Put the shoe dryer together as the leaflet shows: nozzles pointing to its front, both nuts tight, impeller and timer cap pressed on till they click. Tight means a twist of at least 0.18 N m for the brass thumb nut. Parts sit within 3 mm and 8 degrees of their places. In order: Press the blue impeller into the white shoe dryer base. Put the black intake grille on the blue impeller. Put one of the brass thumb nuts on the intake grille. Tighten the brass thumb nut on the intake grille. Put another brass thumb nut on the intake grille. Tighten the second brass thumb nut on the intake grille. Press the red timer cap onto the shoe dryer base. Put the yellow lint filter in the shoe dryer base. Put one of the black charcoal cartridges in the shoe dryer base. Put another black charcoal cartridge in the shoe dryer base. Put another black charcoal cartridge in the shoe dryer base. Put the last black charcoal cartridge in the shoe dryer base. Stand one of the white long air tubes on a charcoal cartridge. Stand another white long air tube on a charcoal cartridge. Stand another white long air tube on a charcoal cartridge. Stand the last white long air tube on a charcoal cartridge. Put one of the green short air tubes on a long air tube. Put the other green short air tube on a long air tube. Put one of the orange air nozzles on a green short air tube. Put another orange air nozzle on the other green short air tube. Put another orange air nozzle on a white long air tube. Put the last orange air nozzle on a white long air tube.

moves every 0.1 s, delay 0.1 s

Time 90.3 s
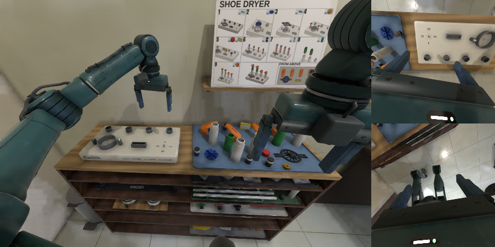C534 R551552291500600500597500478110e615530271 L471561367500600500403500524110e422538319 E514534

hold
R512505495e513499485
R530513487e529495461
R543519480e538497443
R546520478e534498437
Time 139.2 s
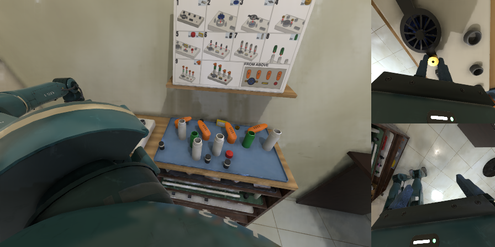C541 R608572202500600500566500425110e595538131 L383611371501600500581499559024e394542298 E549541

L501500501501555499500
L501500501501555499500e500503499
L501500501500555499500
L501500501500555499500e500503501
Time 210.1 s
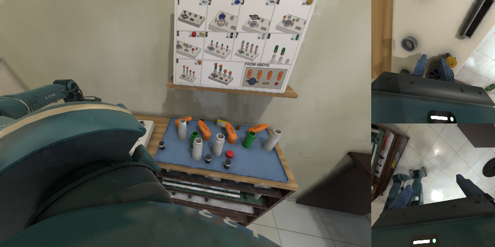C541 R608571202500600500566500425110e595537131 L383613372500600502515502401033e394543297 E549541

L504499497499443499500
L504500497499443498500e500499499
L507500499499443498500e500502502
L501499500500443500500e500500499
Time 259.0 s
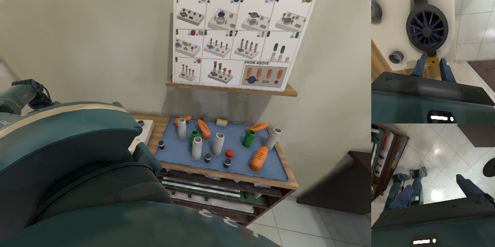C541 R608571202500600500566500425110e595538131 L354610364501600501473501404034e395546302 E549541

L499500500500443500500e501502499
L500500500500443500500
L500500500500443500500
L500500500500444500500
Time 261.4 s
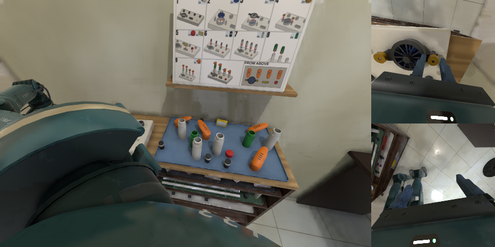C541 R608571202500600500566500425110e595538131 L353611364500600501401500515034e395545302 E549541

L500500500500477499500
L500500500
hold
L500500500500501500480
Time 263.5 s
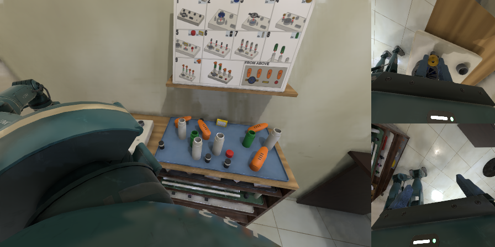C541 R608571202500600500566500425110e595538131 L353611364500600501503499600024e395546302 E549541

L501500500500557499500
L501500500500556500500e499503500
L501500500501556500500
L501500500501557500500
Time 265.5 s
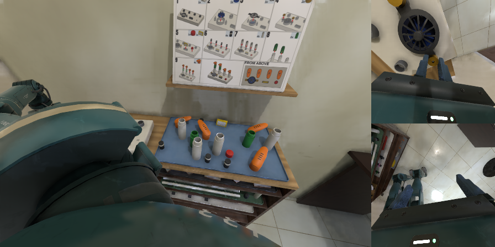C541 R608571202500600500566500425110e595538131 L353611364500600501429501429024e395547302 E549541

hold
L501500500500500500515
L500500500500500500510
hold
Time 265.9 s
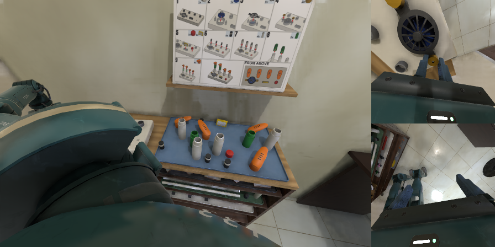C541 R608571202500600500566500425110e595538131 L353611364500600501429501430034e395547302 E549541

L500500500
L500500500500487500500
L500500500500466500500
L500500500500449500500
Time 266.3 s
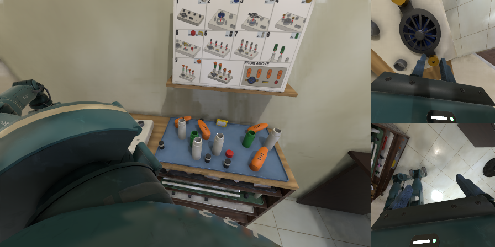C541 R608571202500600500566500425110e595538131 L353611364500600501446501416034e395546302 E549541

L500500500500444500500
L500500500500444500500e500502500
L500500500500443500500
L500500500500442500500
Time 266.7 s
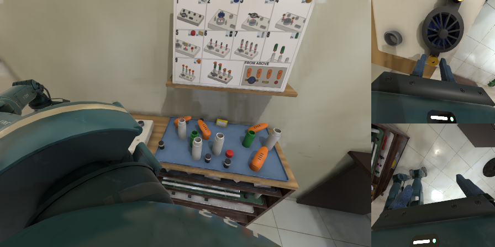C541 R608571202500600500566500425110e595538131 L353611364501600501513501401034e395546302 E549541

L500500500500443500500
L500500501500443500500
L500500500500443500500e500502498
L500500500500443500500
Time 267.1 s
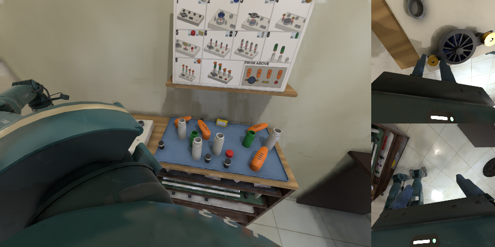C541 R608571202500600500566500425110e595538131 L353611364501600501587500451034e395546302 E549541

L500500500500443500500
L500500500499443500500
L500500500499443500500e501501500
L500500500500443500500
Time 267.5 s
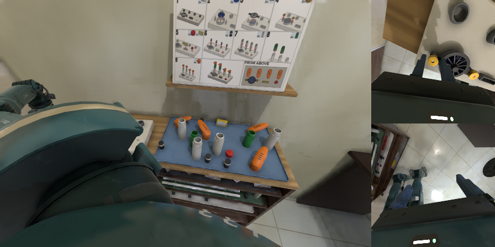C541 R608571202500600500566500425110e595538131 L353611364501600501598499521034e395546302 E549541

L500500500500444501500
L500500500500443501500
L500500500500444500500
L500500500500443499500e501502500
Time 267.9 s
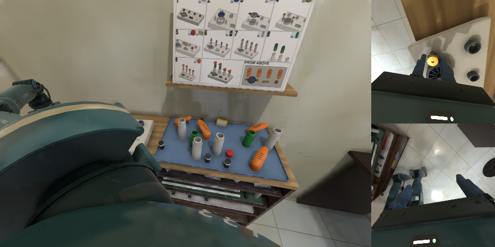C541 R608571202500600500566500425110e595538131 L353611364501600501542499591034e395545302 E549541

L500500500500443500500
L500500500500444500500
L499500499499443500500
L500500500499443500500e501501502
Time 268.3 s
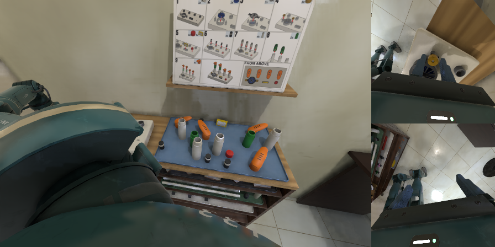C541 R608571202500600500566500425110e595538131 L353611364501600501472499596034e395546302 E549541

L500500501500443500500
L501500500500444500500
L500500499500443500500
L500500500500443500500
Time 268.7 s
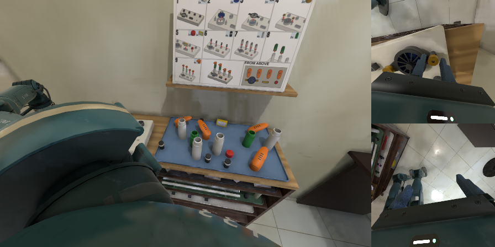C541 R608571202500600500566500425110e595538131 L354611364501600501411500545034e395545302 E549541

L500500500500443500500e499502502
L500500500500455500500
L500500500500477500500
hold
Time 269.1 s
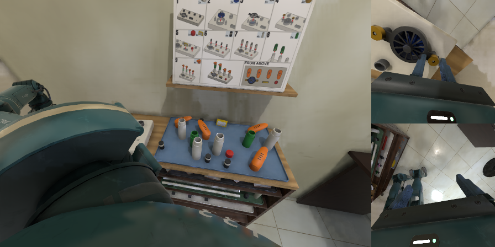C541 R608571202500600500566500425110e595538131 L353611364500600501403501475034e395545302 E549541

hold
L500500500500500500480
hold
hold
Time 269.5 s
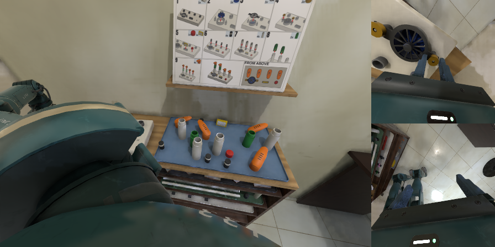C541 R608571202500600500566500425110e595538131 L353611364500600501403501475025e395545302 E549541

hold
L500500500500513499500
L500500500500535499500
L501500500500550500500
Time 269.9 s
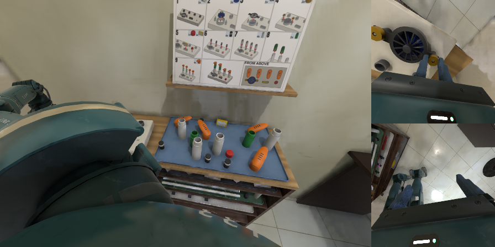C541 R608571202500600500566500425110e595538131 L353611364501600501401501488024e395545302 E549541

L501500500500556500500
L500500500500557500500e500503500
L500500500500557500500
L500500500500557500500
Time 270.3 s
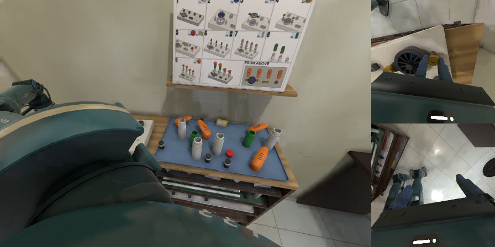C541 R608571202500600500566500425110e595538131 L353611364501600501429500570024e395545302 E549541

L500500500500557500500
L500500500500557500500
L500500500500557500500e500503499
L500500500500558500500
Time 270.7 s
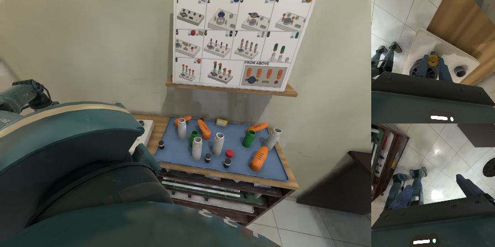C541 R608571202500600500566500425110e595538131 L353611364500600501503499600024e395546302 E549541

L500500500500557499500
L500500500500557499500
L500500500501557500500
L500500501501557500500e500503497
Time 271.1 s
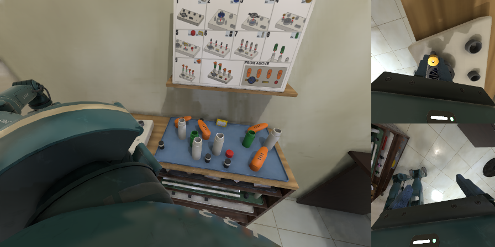C541 R608571202500600500566500425110e595538131 L353611364500600501575499566024e395545302 E549541

L500500501500557500500
L500500501500557499500
L500500501500556499500
L500500501501556500500
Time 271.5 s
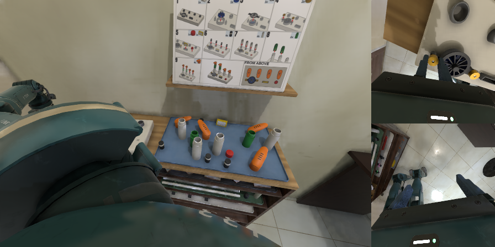C541 R608571202500600500566500425110e595538131 L353611364501600500599499490024e395546302 E549541

L501500501501558500500e499502498
L501500501500557500500
L501500501500556500500
L501500501500556499500
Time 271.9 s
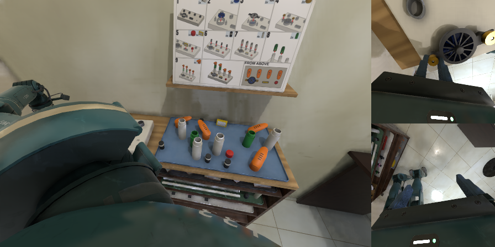C541 R608571202500600500566500425110e595538131 L353611364500600501568500427024e395546302 E549541

L501500500500557499500e500503501
L501500500500557500500
L501500500500557500500
L501500500500557499500
